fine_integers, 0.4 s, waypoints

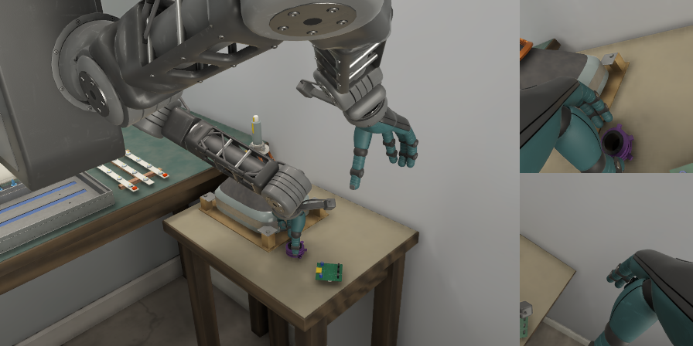R 399 -363 295, 0 0 -100, 100 0 0, 96, tips 15 -12 123, 21 106 124, 4 106 125, -13 107 122. L 409 -151 34, 0 0 -100, -69 -72 0, 49, tips 15 -15 124, 24 -78 125, 6 -79 126, -10 -40 66. Base. Camera -241 -804 714, 57 67 -48, 74 -67 -6
39877,-36299,29458,-22184,-22207,7,9600,1494,-1204,12306,2111,10565,12424,395,10633,12532,-1255,10668,12163,40942,-15106,3386,-29108,11695,5,4902,1471,-1466,12437,2376,-7840,12539,626,-7897,12556,-986,-3982,6595,0,0,0

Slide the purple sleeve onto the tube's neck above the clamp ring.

39819,-36292,29485,-22180,-22211,6,9600,1492,-1200,12307,2112,10562,12425,393,10631,12533,-1256,10666,12164,40819,-15078,2216,-29202,11634,8,3616,1478,-2089,12437,2375,-7090,12540,624,-7137,12554,-986,-3979,6509,-28,0,0
